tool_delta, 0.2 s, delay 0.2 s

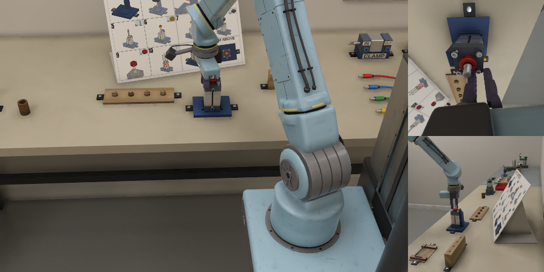R 8 792 1147, 0 100 0, 25 0 -97, 13. Camera 901, 1 66 75, 100 -1 0

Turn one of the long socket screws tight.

R499501500500500462500
